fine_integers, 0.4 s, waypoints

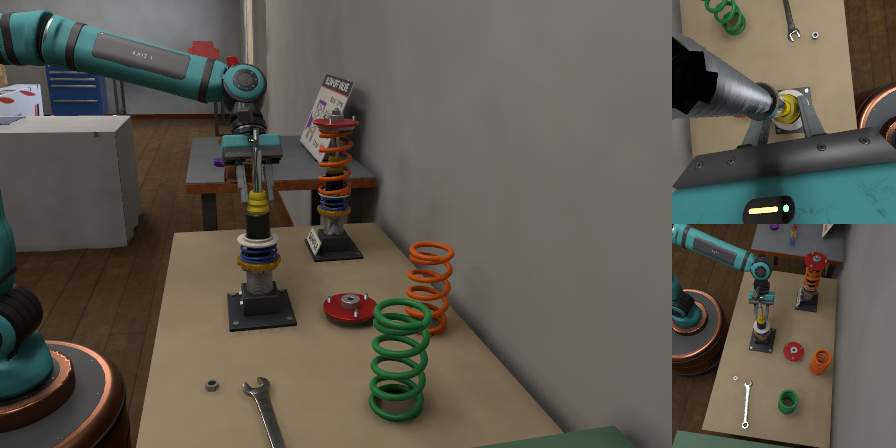R 543 -351 243, -11 -54 -84, -98 19 0, 38. Camera 193 -1256 529, 47 82 -33, 87 -49 3
54320,-35089,24302,16806,-20450,5009,3762

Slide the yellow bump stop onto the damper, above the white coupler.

54267,-35101,24199,16843,-20553,5058,5617
